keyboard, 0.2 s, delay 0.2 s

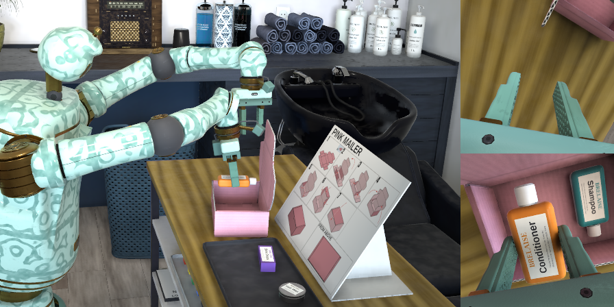R 38 639 1689, 18 98 0, 5 -1 -100, 46. L 83 552 1865, 4 99 -12, -94 -1 -33, 38. Base. Camera 741, 1 32 95, 100 -4 0

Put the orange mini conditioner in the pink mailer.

R> d4 f33 w1 x2
